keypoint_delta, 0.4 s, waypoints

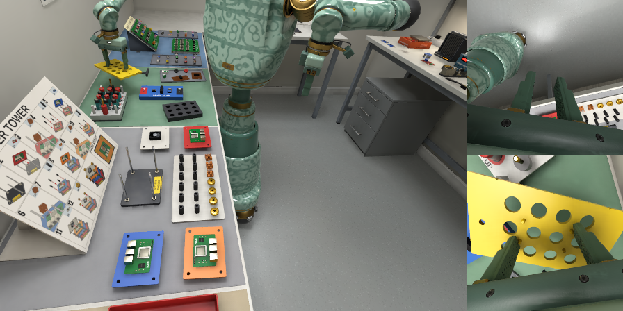R -490 502 1158, 0 100 1, -99 0 17, 75. L 268 363 768, 0 100 0, -36 0 -93, 28. Base. Camera 1488, 6 65 76, 100 -9 0

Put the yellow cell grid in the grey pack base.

R504468405476500463528501534 L501500499498500502498500502 B500500500
